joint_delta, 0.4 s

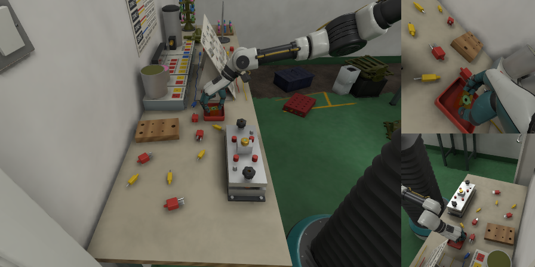R joints 12 43 58 58 -42 -25, 442 -587 33, 3 0 -100, 100 -9 3, 32, tips 15 23 124, 23 70 125, 6 69 125, -10 42 56, -22 42 51. Torso joints 443. Base. Camera 693 101 550, -20 -72 -67, -95 30 -4

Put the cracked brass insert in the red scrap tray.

R499500501499500501513t500494500i501506500m500506500r500499503l500499503 B500500500
